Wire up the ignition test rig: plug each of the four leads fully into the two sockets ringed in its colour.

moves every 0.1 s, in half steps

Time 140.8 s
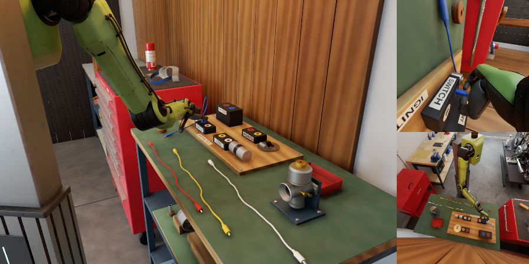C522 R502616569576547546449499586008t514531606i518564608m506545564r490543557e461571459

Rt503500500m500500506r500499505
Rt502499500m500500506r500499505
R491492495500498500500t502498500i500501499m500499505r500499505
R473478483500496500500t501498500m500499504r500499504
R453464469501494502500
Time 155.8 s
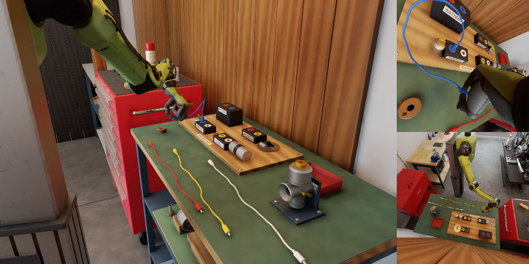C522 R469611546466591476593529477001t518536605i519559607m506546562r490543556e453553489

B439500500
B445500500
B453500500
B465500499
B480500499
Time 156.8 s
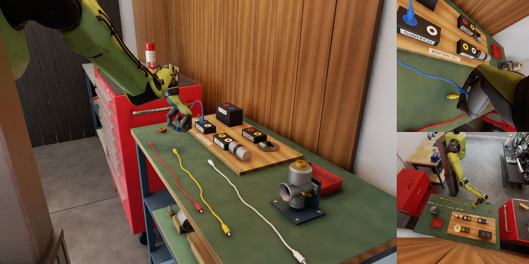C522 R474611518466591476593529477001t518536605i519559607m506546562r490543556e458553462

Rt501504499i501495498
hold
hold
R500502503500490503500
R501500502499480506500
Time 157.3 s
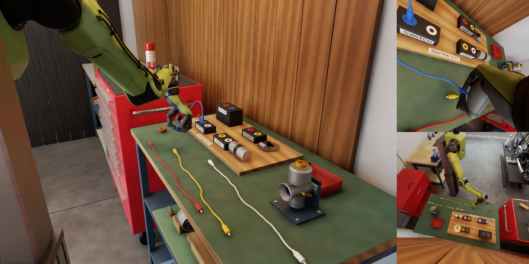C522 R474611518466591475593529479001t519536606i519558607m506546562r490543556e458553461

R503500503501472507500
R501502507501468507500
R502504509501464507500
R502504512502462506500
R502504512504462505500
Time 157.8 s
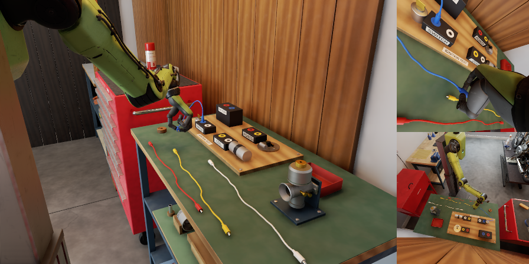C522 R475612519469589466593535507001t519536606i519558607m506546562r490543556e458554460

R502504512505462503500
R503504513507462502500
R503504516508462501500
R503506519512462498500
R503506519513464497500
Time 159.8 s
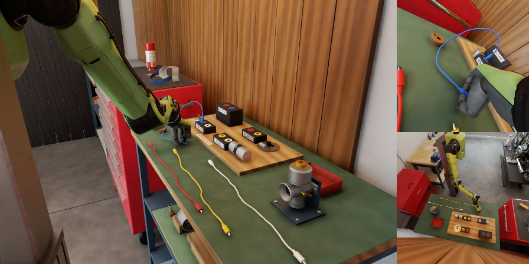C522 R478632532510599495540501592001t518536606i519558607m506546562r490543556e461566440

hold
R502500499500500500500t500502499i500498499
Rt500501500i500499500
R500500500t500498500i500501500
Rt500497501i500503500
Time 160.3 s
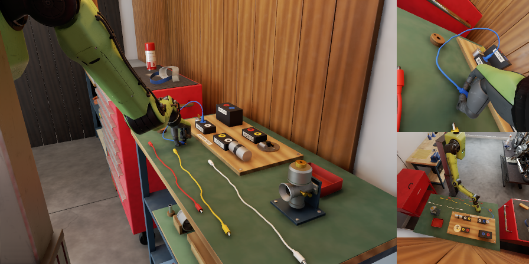C522 R478632532510599495540501592003t518535606i519559607m506546562r490543556e461566440

Rt500496500i500504499
Rt500496501
Rt500497500i500503500m500499503r500499503
Ri499502501m500499506r500498506
Rt499498499r500498508
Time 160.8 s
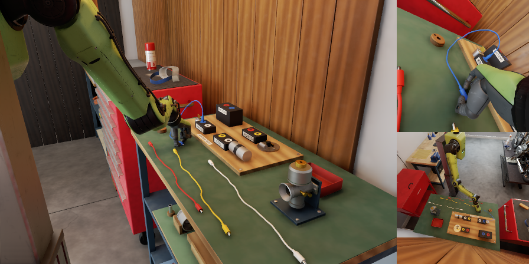C522 R478632532510599495540501592009t518530607i519564607m506545565r490542558e461566440

Rm500500506
Rm500500505r500500504
Rm500499505r500500502
Rr500500502
hold
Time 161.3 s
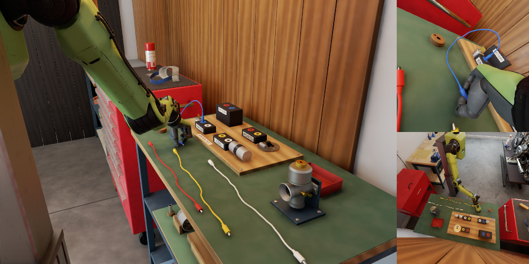C522 R478632532510599495540501592010t517529606i518565608m506544573r490541565e461566440

Rm500500501
R500484500502500499500
R500458500506500498500
R500436500502496493500
R501428502491488486500
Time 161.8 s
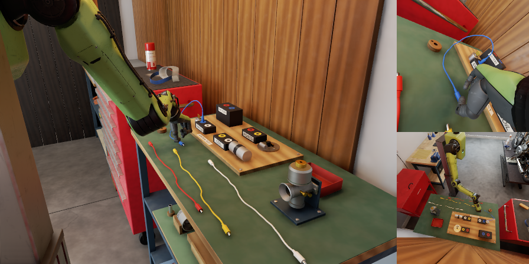C522 R478624532513599497539498592010t517529606i518565608m506543574r490541566e464566438

R501422504482482481500
R505416509476480478500
R507410512476478478500
R509402514476478478500
R504396515478478482500
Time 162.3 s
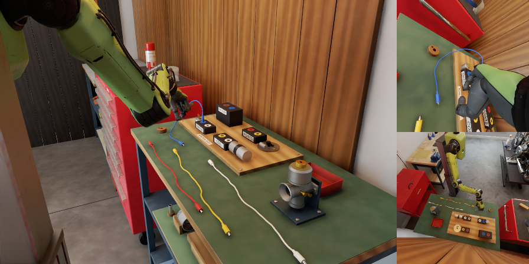C522 R480602534532593483522510597010t517529606i518565608m506543574r490541566e465561445

R498392517479478484500
R493392519484478487500
R485392523488480492500
R481396524491484495500
R476402525493486498500
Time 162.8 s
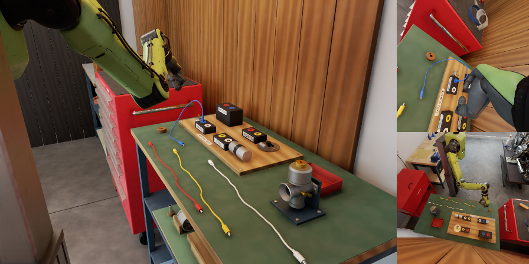C522 R478574539545587478506521598010t517529606i518565608m506543574r490541566e463553459

R474416522496488501500
R476432518498490501500
R483454511
R494478505500498500500
hold
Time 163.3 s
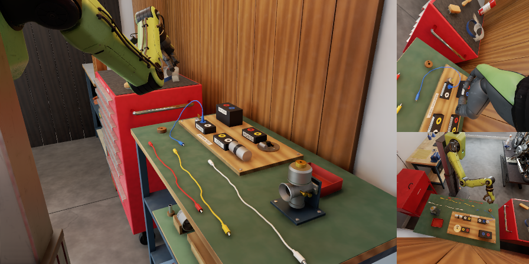C522 R474558543546587480498523597010t517529606i518565608m506543574r490541566e459546467

hold
R500500500500500500500
R500496500
R500484500e500484500
R500470500e500470500
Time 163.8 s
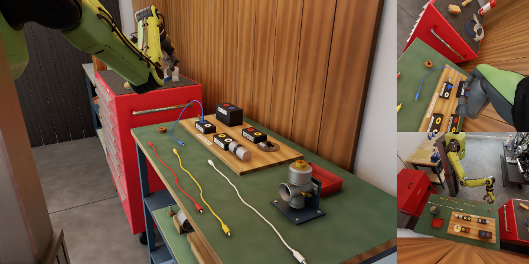C522 R474557543546587480498523597010t517529606i518565608m506543574r490541566e459545467

R499468498e500466497
R499480498e500480497
hold
hold
hold
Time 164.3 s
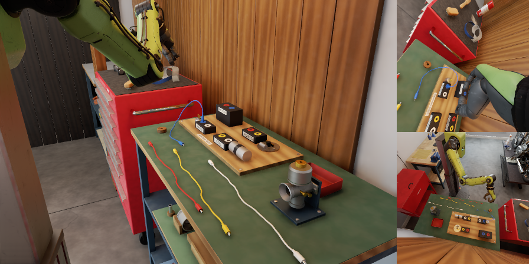C522 R474553543546587480498523597010t517529606i518565608m506543574r490541566e459540467

hold
hold
B500500506
B500500521
R498500501 B500500537
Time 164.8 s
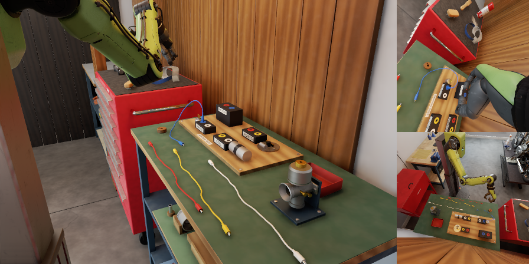C522 R471553544546587481496523597010t517529606i518565608m506543574r490541566e458540468

B500500545
B500500538
B500500520
B504500504
B512500498
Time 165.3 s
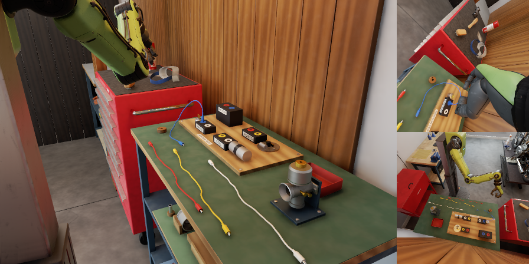C522 R453553552548587486486523596010t517529606i518565608m506543574r490541566e448540475

B522500499
B531500500
B540500500
B548500500
B555500501
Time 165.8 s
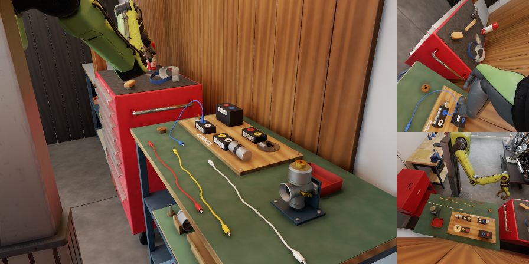C522 R448553568548587486486523596010t517529606i518565608m506543574r490541566e443540491

B561500501
B566500501
R498502504 B569500501
B572500501
B573500501
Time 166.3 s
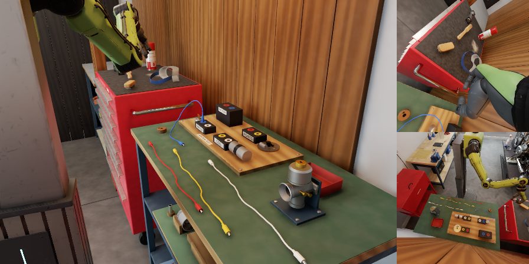C522 R438553602548587486486523596010t517529606i518565608m506543574r490541566e434540525

B573500501
B571500501
B568500501
B564500501
B559500501
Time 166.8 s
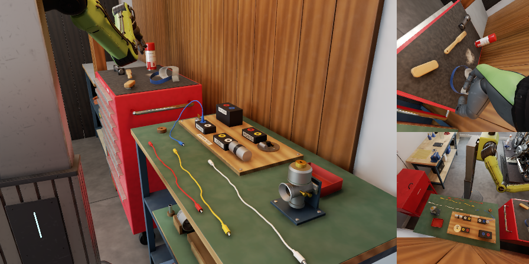C522 R428553637548587486486523596010t517529606i518565608m506543574r490541566e423540560

B553500500
B546500500
B537500500
B528500501
B519500500
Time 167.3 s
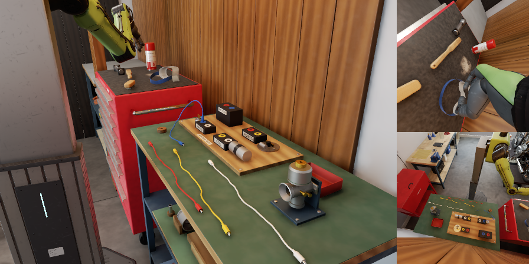C522 R421553659548587486486524596010t517529606i518565608m506543574r490541566e417540581

B510500500
B503500496
B499500487
B499500473
R503500497 B500500459
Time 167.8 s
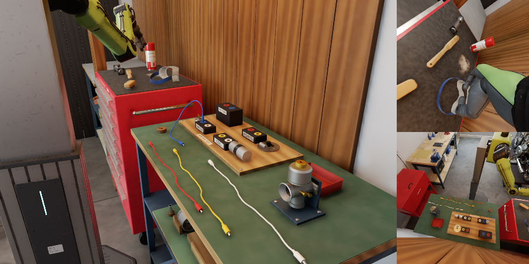C522 R426553658548587485489523597010t517529606i518565608m506543574r490541566e419540581

B500500448
B500500439
R502500499 B500500432
B500500426
B500500422
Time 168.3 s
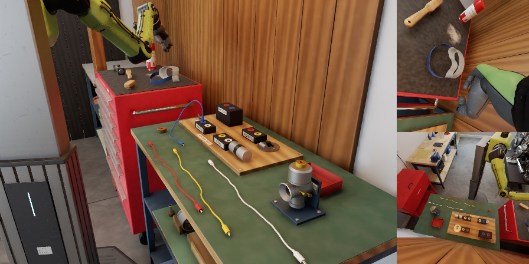C522 R462553639543586474511523597010t517529606i518565608m506543574r490541566e438540566

R500498500500500500500 B500500419
B500500419
B500500422
R499500498 B500500427
B500500434
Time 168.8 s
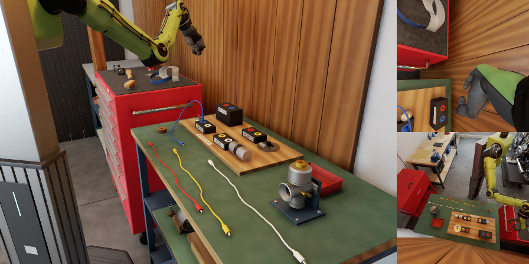C522 R500553605534587463538523590010t517529606i518565608m506543574r490541566e456540541

B500500442
B500500452
R498500501 B500500463
B500500475
B500500488
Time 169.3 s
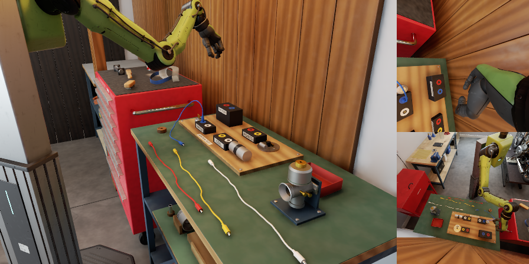C522 R517553581528587458552523582010t517529606i518565608m506543574r490541566e463540525

R497500503500500500500
hold
hold
R500498500
hold
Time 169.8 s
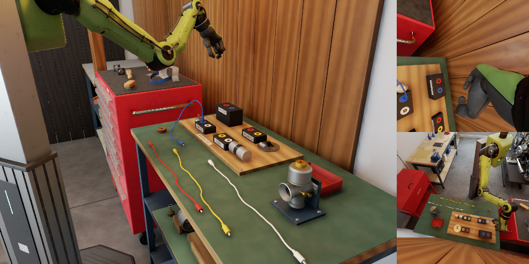C522 R517553581527587458552523582010t517529606i518565608m506543574r490541566e463540525

hold
hold
R493510501493494504500
R487520503486488509500
R480530504482484513500
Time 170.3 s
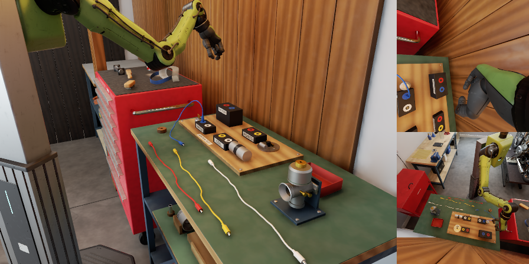C522 R515555581527585455548528583010t517529606i518565608m506543574r490541566e462540526

R477536504477482514500
R473540502476478515500
R473540502476476518500
R472540500476476518500
R473538499476476518500
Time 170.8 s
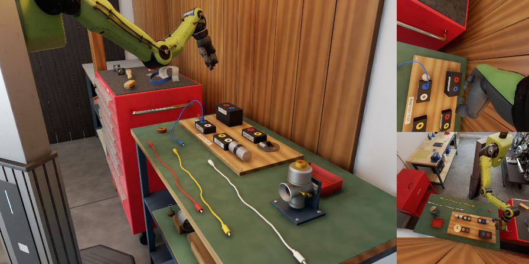C522 R509564580525578443526551582010t517529606i518565608m506543574r490541566e459540531

R472540497477476519500
R473540496477476519500
R472540495478476521500
R471540493478476521500
R471540493480476519500
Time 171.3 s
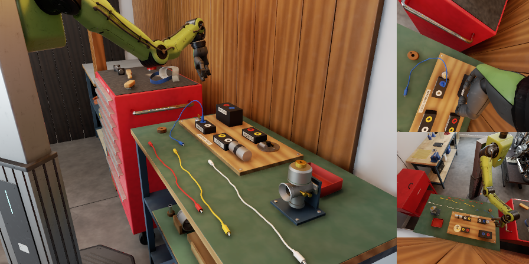C522 R502574579525570433498570572010t517529606i518565608m506543574r490541566e456540536

R471540490481476521500
R471538487479476522500
R471538487479476522500
R471538487482476522500
R472538485482476522500
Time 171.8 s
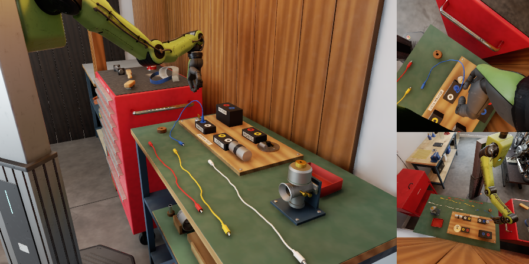C522 R495585575528563427469578555010t517529606i518565608m506543574r490541566e453539539

R470538483482476522500
R469538481484476524500
R471536480484476524500
R472536479485476526500
R471536477485476526500
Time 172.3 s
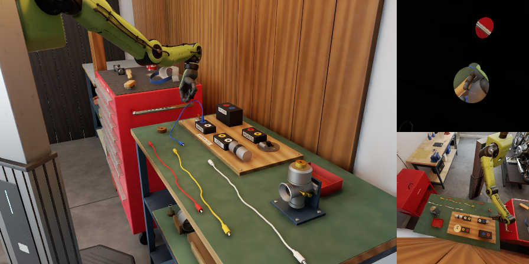C522 R487594570531558425443575534010t517529606i518565608m506543574r490541566e450539541

R470536476488476526500
R470536473488476526500
R473534470489476527500
R473532470487476529500
R473532468490476529500
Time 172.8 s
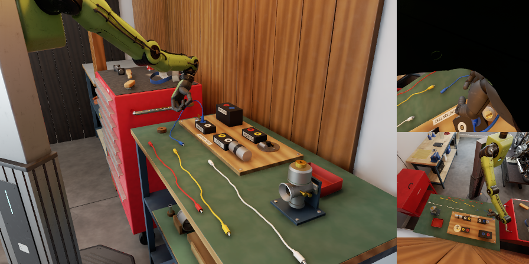C522 R480603563534557425421560511010t517529606i518565608m506543574r490541566e448539543

R473532468490476529500
R473532465490478529500
R476528465493478529500
R479528463493478529500
R484530462494478531500
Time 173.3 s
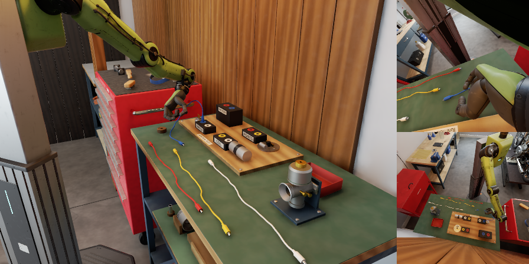C522 R473611554533561428408538489010t517529606i518565608m506543574r490541566e446541542

R485528460497478531500
R492526460499478530500
R495526457500478531500
R504526458503478532500
R508524462504478530500
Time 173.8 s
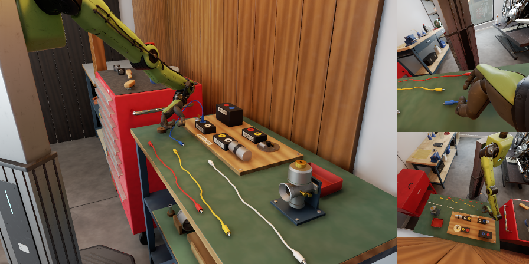C522 R471619543529569434405511470010t517529606i518565608m506543574r490541566e447543540

R509522470507476528500
R506522479510478525500
R504518489511480519500
R503512500510484515500
R500508500506490508500
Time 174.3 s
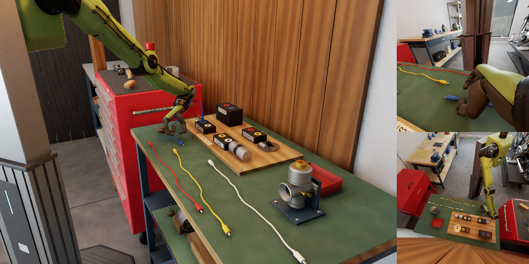C522 R473624539525580445412495453010t517529606i518565608m506543574r490541566e446548535

hold
hold
hold
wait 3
R505502491500498503500
R510506481
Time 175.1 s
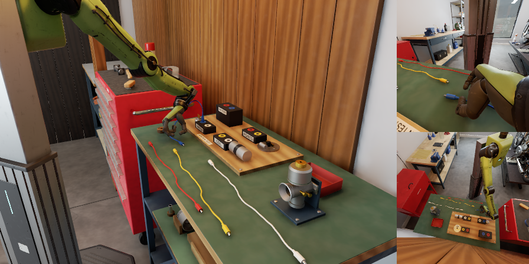C522 R473625539525581447413494451010t517529606i518565608m506543574r490541566e446549534

R514512473502494506500
R515516472504490507500
R512522474505490503500
R510524481507492496500t500501500
R505524491509496492500t500503499i500497499r500500499
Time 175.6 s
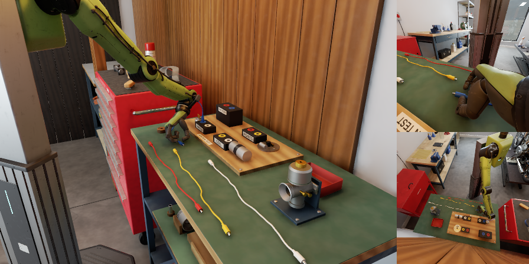C522 R477630532526583452417494445010t517529606i518565608m506543574r490541566e446553527

R502520496508498491500t500502500i500498500r500499500
R500512500505500493500t501504499i501496499m500500499r500500499
R499504498t500500501i500500501m500500501r500500501
Rt500503499i500497499m500500499r500500499
Rt500507498i501493497m500500497r500500497
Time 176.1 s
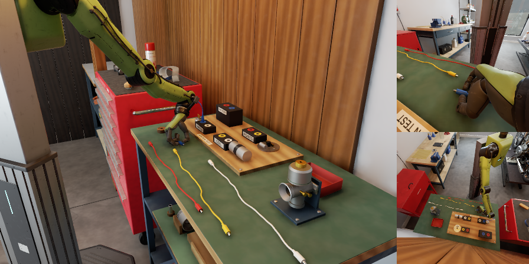C522 R477632532530584455417500444005t518532605i518562607m506543574r490540566e445555525

Rt501511496i502489495
Rm500500497
Rt501509496i501492496m500500497r501500497
Ri501491496m500500497
Rm500500497r501500497
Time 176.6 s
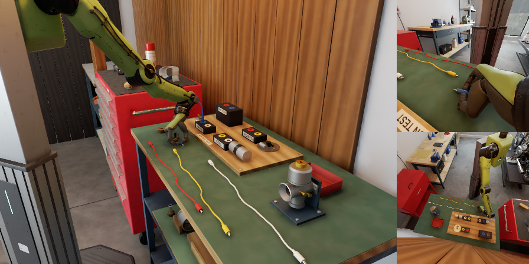C522 R477632532530584455417499444000t518537605i518559606m507543569r490541562e445555525

Rm500500497r500500497
Rm500500497
Rm500500497r500501497
hold
hold
Rm500501499r500501498
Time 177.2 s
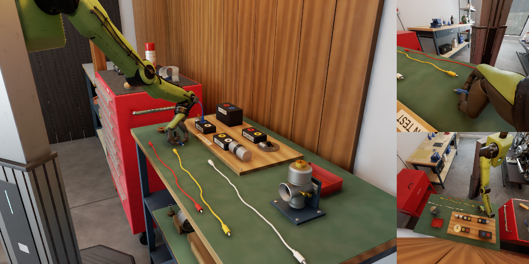C522 R477632532530584455417500444000t518536605i518558606m507544564r490542557e444555524

hold
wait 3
R502492499497500505500
R502482499494502508500
R506478508496506498500t501508496i502492496m500501499r500501499
R509480514500510484500t501505498i501495498
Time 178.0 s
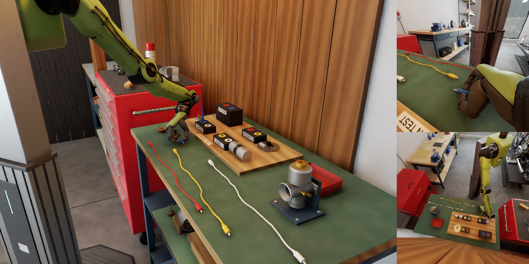C522 R477629532528583452416497445000t518536605i518558607m507545563r490543556e446554526

R512482521504514473500t501503499i501496499
R514482523507516468500t500503499
R513482525510516465500
R513482525513514466500t500504499i500495498
R510482525517514468500
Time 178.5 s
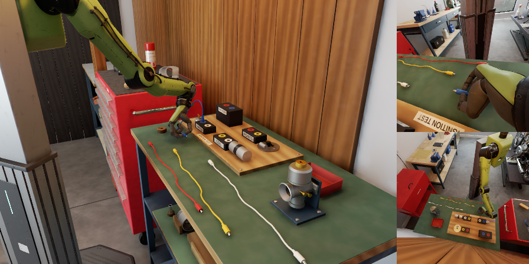C522 R482624539544577453413524458001t518536605i519558608m507545562r490543555e444557521

R510480525519512469500
R510478525520512471500
R513476525523512471500
R514470523523512471500t501505498
R512466521524512472500
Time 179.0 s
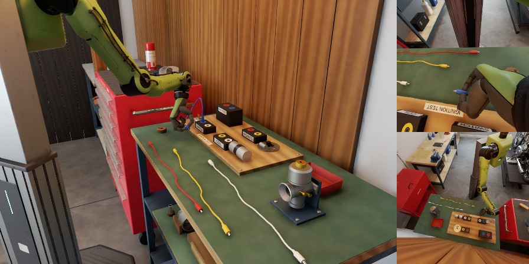C522 R485618545559571461419553475001t517536606i518558608m507545562r490543555e441562514

R513460518524512472500
R514456517525512474500t501506497i501494497
R516450516525512474500t501505498i501495498
R516448516526512475500t501506497i501494497
R517446517528512474500t501505498i501495498
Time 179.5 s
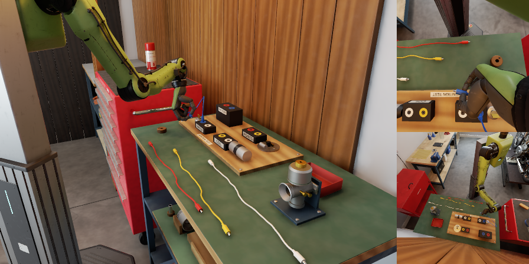C522 R489606550571563469433574498001t518536606i518558608m507545562r490543555e441564506

R517446517529512476500t501506497i501494496
R521446519528512477500t501505498i501495497
R522446521529512479500
R526450525529512479500
R531454528530512480500
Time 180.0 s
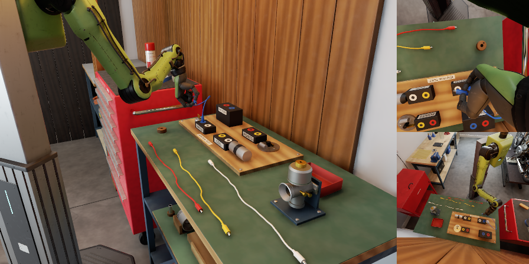C522 R495592556580555476451583525001t518536606i518558608m507545562r490543555e443564502

R537462532532514482500
R537468532530514483500
R524482519518508490500
R509494508
hold
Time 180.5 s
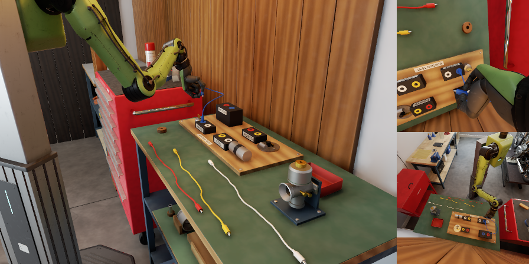C522 R502585562584550479463581545001t518536606i518558608m507545562r490543555e447562501

hold
hold
R520496515513506494500
R540490529527512488500
R550490539535514486500
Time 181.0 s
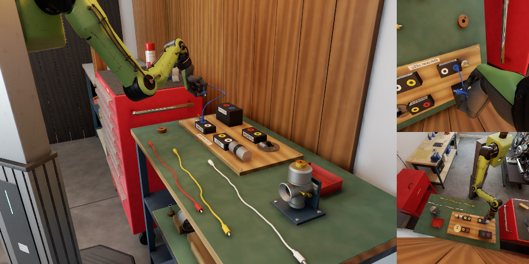C522 R506584565585548480469579553001t518536606i518558608m507545562r490543555e448561501

R553496539535514486500t501506497i501494497
R553502539535512489500t501507496i501493496
R553504536535512489500t501509496i501492496
R552508535536510491500t501510495i502491495
R551512530538510492500t501511494i502490494
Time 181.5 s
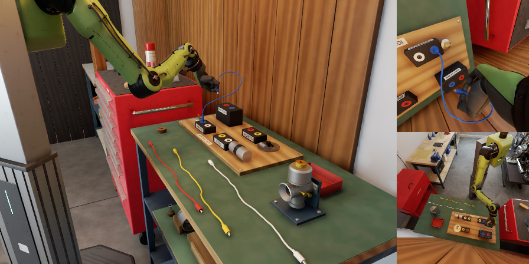C522 R521584574588545484483560578000t518536606i518558608m507545562r490543555e452559502

R549516527537510495500i502489494
R546516524537508495500t502511494
R542520520539506496500
R537522513539506496500
R529526507538504499500
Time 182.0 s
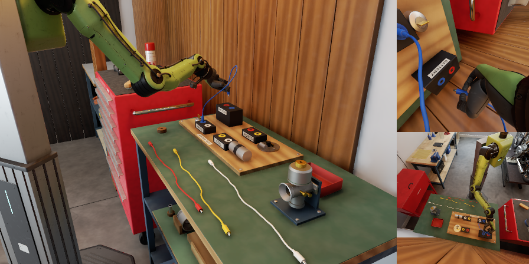C522 R532589580589546493492531595000t518536606i518558608m507545562r490543555e455557500

R523526502540502501500
R512528498537500503500t501510495i502490494
R505528493531498503500t500506497i501493496
R501534494521496503500t500504498i501495497
R499536496513496503500
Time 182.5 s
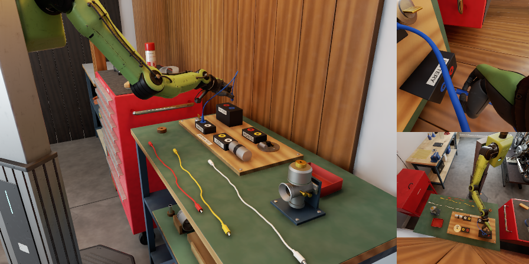C522 R536597580588548506492502600001t518536606i518558608m507545562r490543555e455558495

R497524500t501505498
hold
hold
R499500498
hold
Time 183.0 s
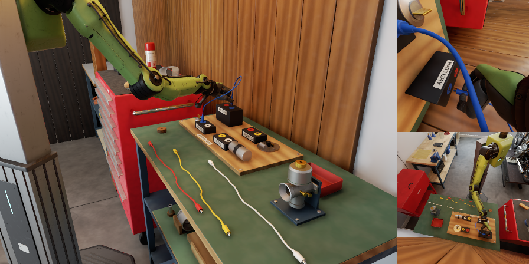C522 R536600580587548508491500600001t518536606i518558608m507545562r490543555e454558495

R500500500
R501500502500500500500
hold
hold
hold
R497504500500502503500
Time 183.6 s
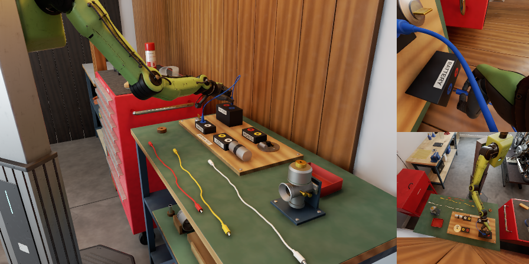C522 R536600580587548508491500600001t518536606i518558608m507545562r490543555e454558496

R496508501
R497510500500502503500
R500508500
R500506500500500500500
R500508500
